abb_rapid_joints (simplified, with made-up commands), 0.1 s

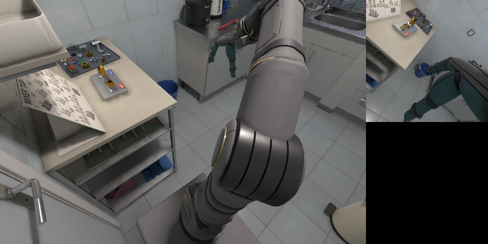R joints 20 -11 -33 87 24 79 -54, 312 -240 315, 0 0 -100, 100 0 0, 81, tips 13 -10 103, 18 89 104, 3 90 105. Torso joints 463. Base. Head -34 50. Camera 2 116 591, 53 -36 -76, -56 -83 0
MoveAbsJ [19.8,-10.7,-33.3,87.3,23.7,79.2,-53.6], v10, fine, tool0;
g_MoveTo 80.6;
Set_thumb [12.6,-10.3,103.3];
Set_index [17.8,89.0,104.3];
Set_middle [3.4,89.6,105.3];
Set_torso [463.3];
Set_base [0.0,0.0,0.0];
Set_head [-34.4,49.9];

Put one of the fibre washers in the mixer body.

MoveAbsJ [19.8,-10.6,-33.4,87.2,23.7,79.2,-53.7], v60, fine, tool0;
Set_base [1.6,-16.9,1.7];
Set_head [-34.5,50.0];
